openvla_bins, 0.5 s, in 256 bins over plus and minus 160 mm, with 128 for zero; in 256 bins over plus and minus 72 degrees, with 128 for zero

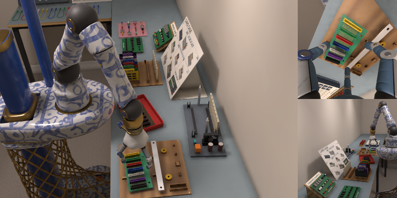R -41 225 1195, 7 76 64, 98 -18 11, 97, tips 0 -57 147, 49 29 147, -49 29 147. Base. Camera 1003, -3 -78 -63

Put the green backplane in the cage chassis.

129 140 131 128 129 128 176 128 128 128 128 128 128 128 128 128 128 128 128
